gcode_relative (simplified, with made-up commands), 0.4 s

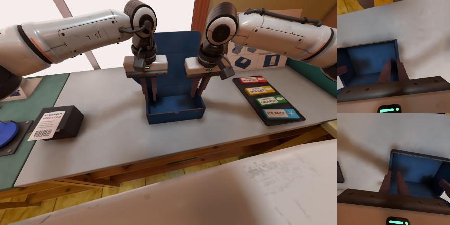R 454 -214 88, 18 -5 -98, 9 100 -3, 20. L 475 -20 87, 0 4 -100, 9 100 4, 20. Base. Head -14 54. Camera 140 -17 429, 57 -14 -81, -23 -97 0

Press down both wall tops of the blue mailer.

T1 G91 G1 X-0.3 Y0.3 Z-12.1 A0.0 B0.0 C0.0 S19.5
T2 G91 G1 X0.4 Y0.3 Z-11.9
